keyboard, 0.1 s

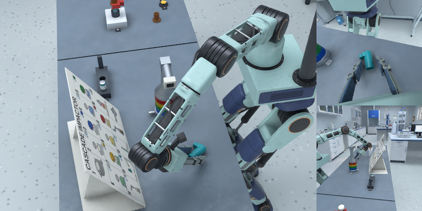R 75 1243 893, 55 67 50, 71 -5 -70, 49. Base. Camera 2068, -3 74 67, 100 3 0

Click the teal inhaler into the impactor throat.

> x40
